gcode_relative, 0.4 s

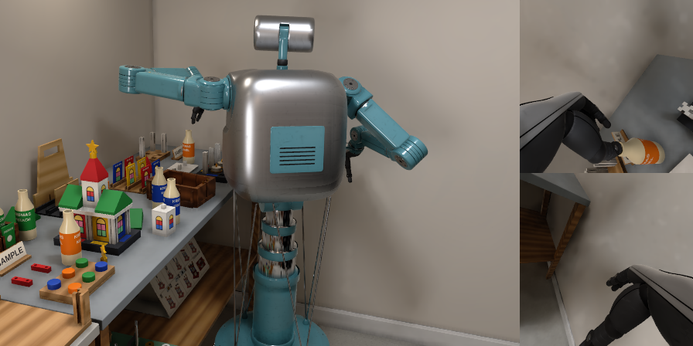R 249 -350 0, -9 0 -100, 100 0 -9, 96, tips 15 -12 123, 21 106 124, 4 106 125. L 496 236 195, 14 21 -97, -87 50 -2, 16, tips 15 -25 124, 15 -69 126, 7 -43 74. Base. Camera -1627 511 664, 92 -24 -31, -24 -97 4

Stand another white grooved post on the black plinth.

T2 G91 G1 X24.3 Y22.8 Z-0.9 A-0.5 B0.4 C0.0 S16.8
M100 (base) 0.3 0.0 0.0
